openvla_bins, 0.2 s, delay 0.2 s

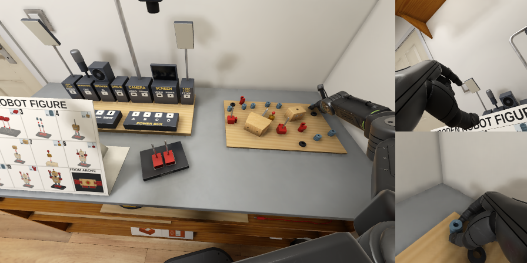R 559 -121 767, -19 9 98, 95 -24 21, 8, tips 13 25 105, 13 56 106, 5 37 63, -8 33 55, -18 33 50. L -440 -67 288, 2 -20 98, 26 95 19, 36, tips 13 -6 104, 13 -73 105, 5 -37 62, -8 -34 55, -18 -33 50. Base. Head -12 48. Camera 1345, 0 -67 -74

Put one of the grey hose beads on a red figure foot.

127 116 114 128 128 128 0 128 128 128 128 128 128 128 128 126 128 128 128 128 128 127 128 128 128 128 128 128 116 128 128 128 128 128 128 128 128 128 128 128 128 128 128 128 128 128 128 128 128
